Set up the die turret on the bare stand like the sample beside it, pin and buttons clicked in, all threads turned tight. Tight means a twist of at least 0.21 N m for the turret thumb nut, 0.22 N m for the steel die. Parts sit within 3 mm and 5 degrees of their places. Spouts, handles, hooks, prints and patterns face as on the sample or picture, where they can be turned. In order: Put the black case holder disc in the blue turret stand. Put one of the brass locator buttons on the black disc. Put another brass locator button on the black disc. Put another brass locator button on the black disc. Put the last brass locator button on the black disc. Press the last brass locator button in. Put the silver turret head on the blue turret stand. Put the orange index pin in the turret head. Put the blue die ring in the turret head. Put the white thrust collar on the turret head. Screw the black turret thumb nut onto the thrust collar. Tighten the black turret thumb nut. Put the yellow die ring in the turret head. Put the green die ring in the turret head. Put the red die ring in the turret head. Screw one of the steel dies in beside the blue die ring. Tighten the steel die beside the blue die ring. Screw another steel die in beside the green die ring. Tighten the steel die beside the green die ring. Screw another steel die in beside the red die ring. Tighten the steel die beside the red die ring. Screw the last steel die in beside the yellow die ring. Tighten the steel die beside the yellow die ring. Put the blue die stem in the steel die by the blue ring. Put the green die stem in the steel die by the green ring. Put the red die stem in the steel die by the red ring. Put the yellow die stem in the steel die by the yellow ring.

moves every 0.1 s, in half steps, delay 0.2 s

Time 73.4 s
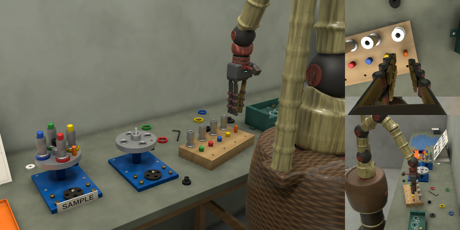C522 R563620566499600499580502559024e584466507

R501504497
hold
hold
hold
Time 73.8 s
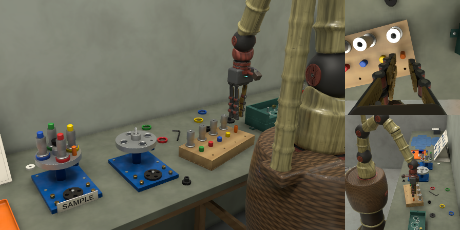C522 R564624566500600499580501559024e583468510

hold
R500498500
hold
R500498500
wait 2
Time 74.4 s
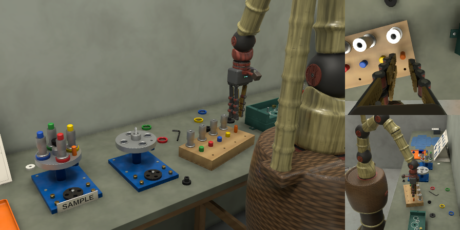C522 R563624567500600499580500559024e583468511

hold
R502506499
R503516501
R503532501
R503542501
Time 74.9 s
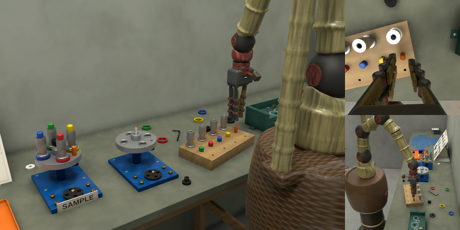C522 R563626567500600499580500559024e582470512

R502544499
R502536499
R502528499
R502520496
